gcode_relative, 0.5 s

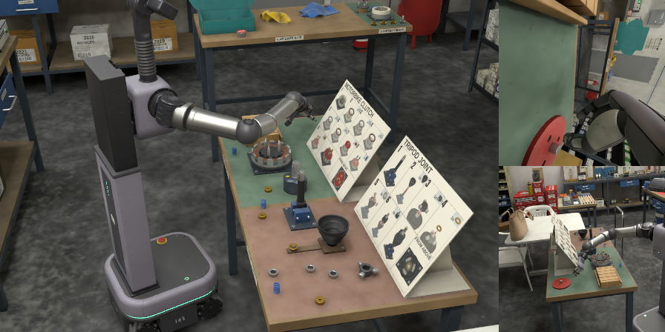R 671 -162 65, 69 -16 -71, 23 97 0, 16, tips 12 19 105, 13 60 106, 5 37 62, -8 34 56. Base. Camera -546 -1923 1123, 40 76 -52, 88 -48 -2

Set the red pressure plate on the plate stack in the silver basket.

G91 G1 X60.2 Y-11.9 Z-0.3 A-0.4 B-0.1 C-16.8 S16.5
